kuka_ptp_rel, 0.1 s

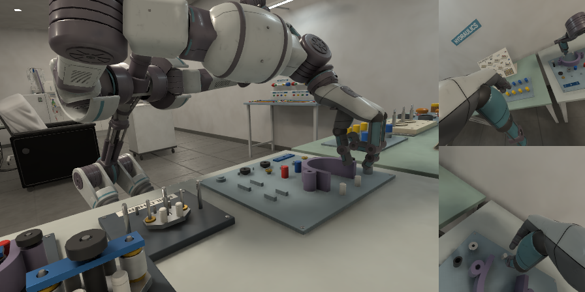R joints 136 28 -106 91 -117 76 -92, 880 -64 63, 0 -1 -100, 94 -34 0, 8, tips 21 38 154, 23 78 155, 9 54 93. L joints 123 79 -43 126 90 -102 44, 539 381 347, 0 0 -100, -100 0 0, 119, tips 22 14 152, 30 -130 154, 6 -130 154. Torso joints 335. Camera 940 -677 241, -55 80 -23, 83 55 -7

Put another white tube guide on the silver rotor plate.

R: PTP_REL {A1 -0.15, A2 -0.24, A3 -0.05, A4 -0.23, A5 -0.10, A6 -0.06, A7 0.08}
R: GRIP(7.5)
L: PTP_REL {A1 -0.07, A2 0.12, A3 0.00, A4 -0.03, A5 0.02, A6 0.12, A7 -0.10}
